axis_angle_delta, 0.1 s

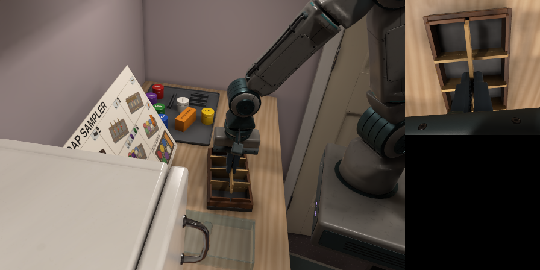R 409 138 935, 2 -7 -100, 95 32 0, 3. Camera 286 813 1521, 24 -78 -58, -94 -34 7

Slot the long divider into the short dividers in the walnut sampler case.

position: 0.0 -0.1 -0.5; gripper: 0.0
